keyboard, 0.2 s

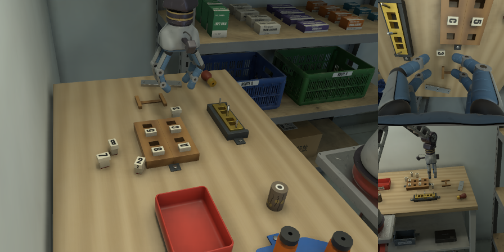R -6 393 762, 0 100 0, -93 0 -36, 43, tips 18 -30 147, 18 29 147, -18 29 147, -18 -29 147. Base. Camera 1299, 4 57 82, 100 -6 0

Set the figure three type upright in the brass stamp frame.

> a3 f35 w10 e1
